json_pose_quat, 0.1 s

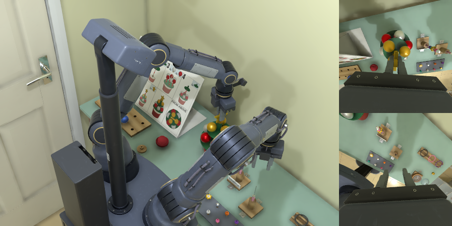R 395 -254 281, 0 0 -100, 60 -80 0, 40. L 498 38 229, 0 0 -100, -26 -96 0, 10. Base. Camera -499 -784 1497, 47 53 -70, 76 -65 2
{"right": {"position": [0.395, -0.254, 0.281], "rotation": [0.003, -0.949, -0.314, 0.000], "gripper": 0.040}, "left": {"position": [0.498, 0.038, 0.229], "rotation": [0.000, 0.991, -0.133, 0.000], "gripper": 0.010}, "base": [0.000, 0.000, 0.000]}

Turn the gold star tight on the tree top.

{"left": {"position": [0.498, 0.037, 0.227], "rotation": [0.000, 0.949, -0.315, -0.001], "gripper": 0.000}}
